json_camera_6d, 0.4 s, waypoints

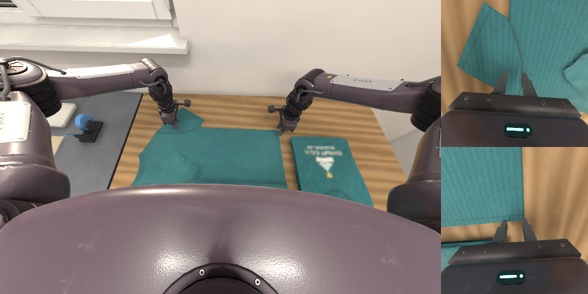R 295 -84 732, 0 43 90, 5 -90 43, 31. L -221 -114 732, 0 44 90, -5 90 -44, 30. Base. Camera 665, 0 -44 -90
{"right": {"position": [0.295, -0.084, 0.732], "rotation": [-0.999, -0.045, 0.021, 0.049, -0.901, 0.432], "gripper": 0.031}, "left": {"position": [-0.221, -0.114, 0.732], "rotation": [0.999, 0.039, -0.024, -0.045, 0.897, -0.440], "gripper": 0.030}, "base": [0.000, 0.000, 0.000]}

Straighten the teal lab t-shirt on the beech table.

{"right": {"position": [0.296, -0.078, 0.750], "rotation": [-0.999, -0.045, 0.021, 0.049, -0.901, 0.431], "gripper": 0.031}, "left": {"position": [-0.218, -0.201, 0.788], "rotation": [0.999, 0.046, -0.026, -0.053, 0.900, -0.432], "gripper": 0.030}, "base": [0.000, 0.000, 0.000]}
